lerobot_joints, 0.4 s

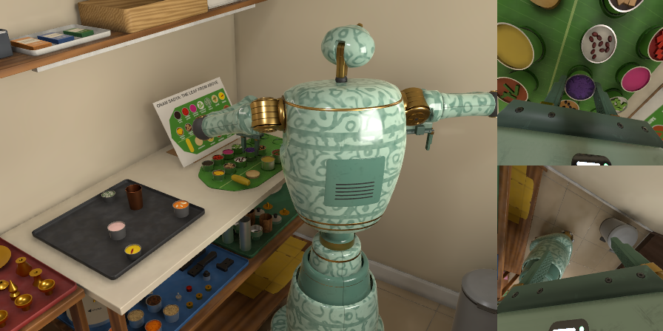R joints 36 87 -44 128 107 -95 69, 339 -389 92, 0 0 -100, 0 -100 0, 110. L joints 65 47 -67 97 103 -111 48, 495 265 45, -1 1 -100, 55 83 0, 49. Torso joints 304. Base. Camera -1391 404 994, 88 -6 -47, -8 -100 -3
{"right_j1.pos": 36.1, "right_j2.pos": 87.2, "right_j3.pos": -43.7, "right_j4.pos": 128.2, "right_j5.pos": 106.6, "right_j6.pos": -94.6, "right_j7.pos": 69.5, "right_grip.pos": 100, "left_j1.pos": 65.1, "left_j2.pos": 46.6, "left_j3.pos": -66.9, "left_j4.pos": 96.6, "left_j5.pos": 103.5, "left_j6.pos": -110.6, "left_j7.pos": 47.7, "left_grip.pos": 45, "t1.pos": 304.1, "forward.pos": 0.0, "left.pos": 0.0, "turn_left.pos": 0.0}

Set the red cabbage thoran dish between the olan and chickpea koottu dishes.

{"right_j1.pos": 36.1, "right_j2.pos": 87.2, "right_j3.pos": -43.7, "right_j4.pos": 128.2, "right_j5.pos": 106.6, "right_j6.pos": -94.7, "right_j7.pos": 69.5, "right_grip.pos": 100, "left_j1.pos": 63.0, "left_j2.pos": 45.9, "left_j3.pos": -66.8, "left_j4.pos": 95.1, "left_j5.pos": 100.5, "left_j6.pos": -108.1, "left_j7.pos": 46.2, "left_grip.pos": 58, "t1.pos": 304.2, "forward.pos": 0.0, "left.pos": 0.0, "turn_left.pos": 0.0}
